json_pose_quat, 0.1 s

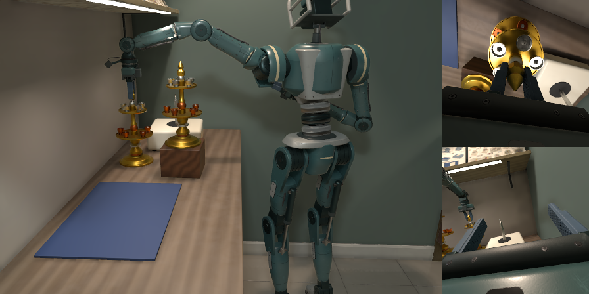R 305 75 306, 46 80 38, 87 -50 1, 110. L 193 777 298, 0 0 -100, 95 -30 0, 27. Base. Camera -1392 937 577, 90 -32 -31, -33 -94 0
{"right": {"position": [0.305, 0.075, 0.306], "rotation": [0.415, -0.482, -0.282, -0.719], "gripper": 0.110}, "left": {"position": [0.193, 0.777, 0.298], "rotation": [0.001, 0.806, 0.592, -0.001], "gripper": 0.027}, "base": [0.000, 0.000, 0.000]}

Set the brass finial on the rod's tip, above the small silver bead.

{"left": {"position": [0.193, 0.777, 0.294], "gripper": 0.016}}
